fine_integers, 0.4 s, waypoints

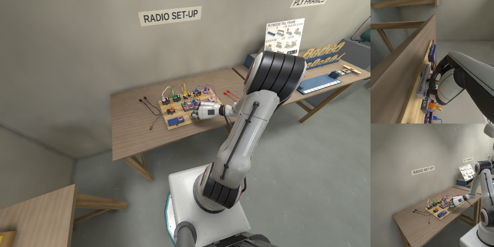R 561 -91 42, 78 17 -60, -10 98 15, 0, tips 23 52 154, 26 80 156, 9 64 88, -14 62 79, -31 60 72. Base. Camera 11 137 715, 57 -14 -81, -25 -97 0
56130,-9071,4179,-333,22280,2213,0,2336,5191,15356,2586,8011,15607,946,6439,8836,-1405,6181,7948,-3109,5983,7185,0,0,0

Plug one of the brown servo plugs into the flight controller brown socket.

56153,-9114,3497,565,22485,2018,31,2811,7432,14189,3033,5853,14369,948,6437,8846,-1426,6184,7872,-3055,5986,7157,11,-3,-3
